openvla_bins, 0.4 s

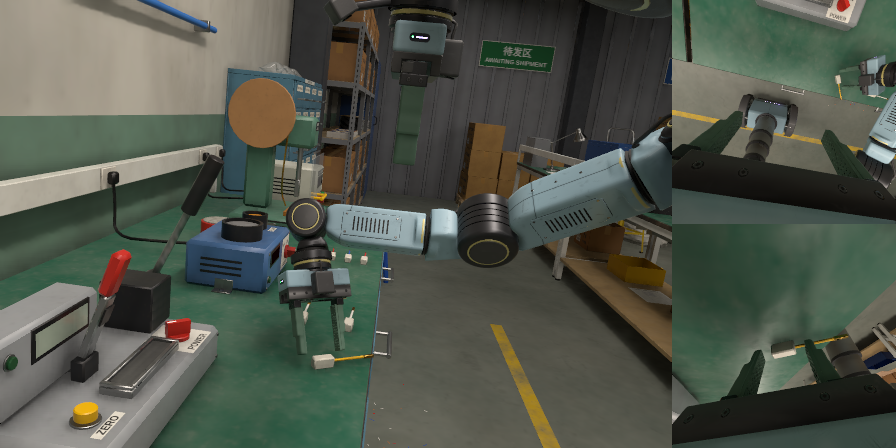R -25 196 888, 12 96 -26, 90 0 43, 56. L 73 -81 587, -10 97 21, 11 -20 97, 110. Camera 408, 10 -97 -21

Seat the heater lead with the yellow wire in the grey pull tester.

128 137 125 128 124 127 111 128 128 128 128 128 128 255
